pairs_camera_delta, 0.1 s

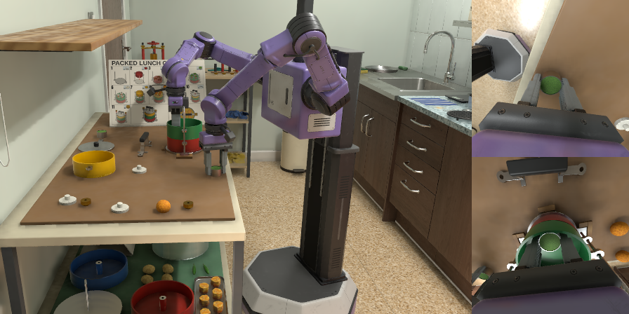R -216 -103 1638, -2 94 33, -9 -33 94, 38. L -65 40 1428, -3 94 33, -94 9 -34, 38. Base. Camera 536, 2 -94 -33

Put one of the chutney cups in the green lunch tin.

R: position x=+0 y=+2 z=+1 grip=-1 | L: position x=+0 y=+0 z=+0 rotation rx=+0.0 ry=+0.0 rz=+0.1 grip=-1 | base forward=+0 left=+0 turn_left=+0.0
